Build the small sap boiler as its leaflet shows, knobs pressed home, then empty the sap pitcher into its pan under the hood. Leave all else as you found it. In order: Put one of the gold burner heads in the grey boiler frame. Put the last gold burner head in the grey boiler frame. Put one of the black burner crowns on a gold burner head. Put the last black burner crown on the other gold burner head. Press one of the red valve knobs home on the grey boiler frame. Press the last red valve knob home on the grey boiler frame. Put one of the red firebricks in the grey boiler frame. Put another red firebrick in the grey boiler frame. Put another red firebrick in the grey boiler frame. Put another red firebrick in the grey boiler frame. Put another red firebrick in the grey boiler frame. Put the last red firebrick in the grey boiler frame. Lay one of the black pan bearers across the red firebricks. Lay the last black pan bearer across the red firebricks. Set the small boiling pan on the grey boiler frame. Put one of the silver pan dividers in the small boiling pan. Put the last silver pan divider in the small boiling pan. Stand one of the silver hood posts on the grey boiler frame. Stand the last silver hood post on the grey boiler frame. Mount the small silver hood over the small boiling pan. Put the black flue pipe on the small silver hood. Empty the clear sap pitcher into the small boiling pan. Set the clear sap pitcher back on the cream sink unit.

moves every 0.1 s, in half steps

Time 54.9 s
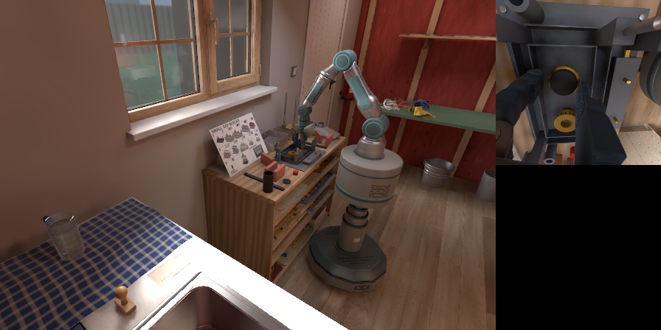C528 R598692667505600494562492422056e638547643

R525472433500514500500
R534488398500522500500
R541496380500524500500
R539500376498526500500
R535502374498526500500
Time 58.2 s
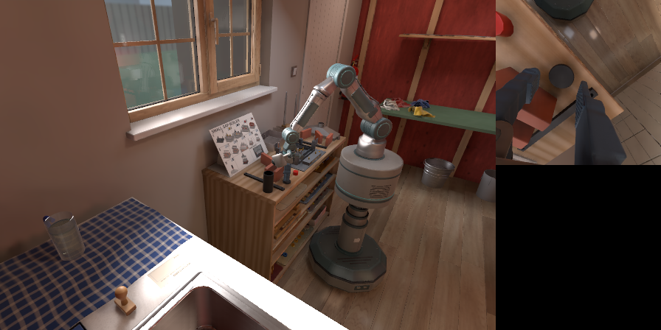C528 R559698565499600492489492401062e617559589

R506532513
R503524508502500502500
R503512505
R504502503500500500500
hold
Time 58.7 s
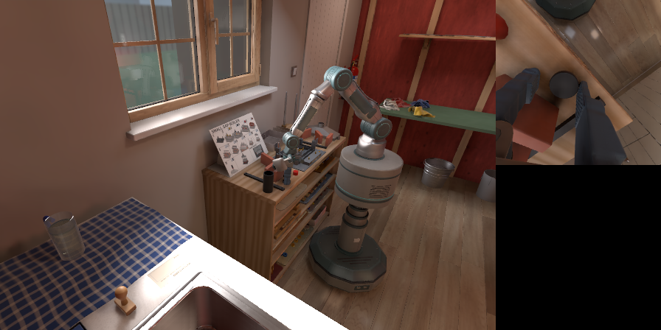C528 R560704567499600493489492401062e614562589

hold
hold
R502498500500500500460
R502498500500500500460
R502498500500500500460
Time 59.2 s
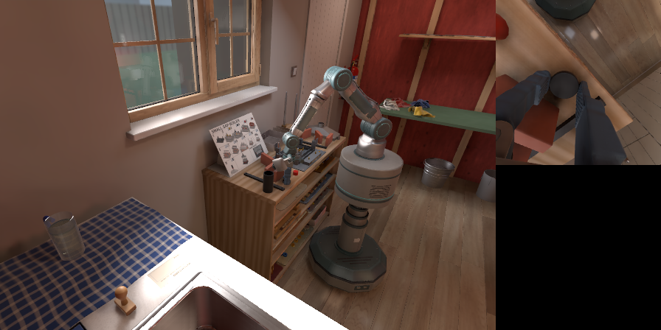C528 R560704567499600492489492401047e614562589

R502498500500500500460
R500496500500500500490
R500496500500500500490
R502484500500500502490
R502462500
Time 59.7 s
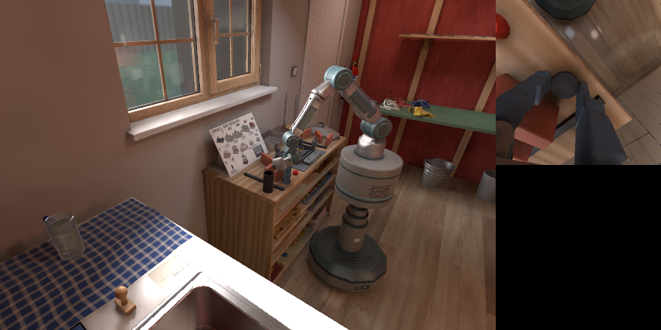C528 R560702567499600492489492401047e614561589

R502446500500500500500
R504446503
R502460502
R502480500
hold
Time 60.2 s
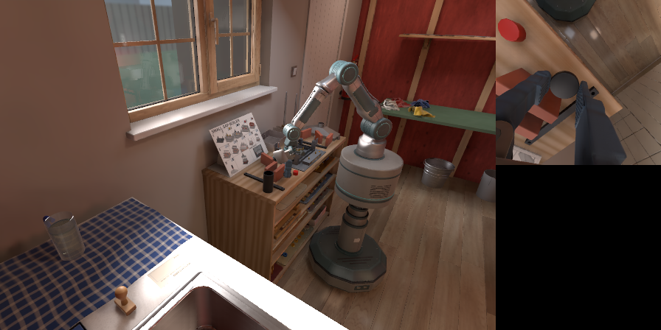C528 R560692567499600492489492401047e620556591

hold
hold
R502474502
R501448504
R506418515
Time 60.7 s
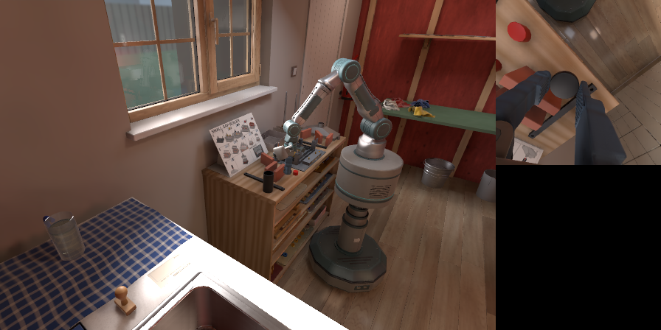C528 R560685568499600492489492401047e623553592

R508404531
R514410562500504500500
R520428590500510498500
R523456610500512498500
R526480621502512498500
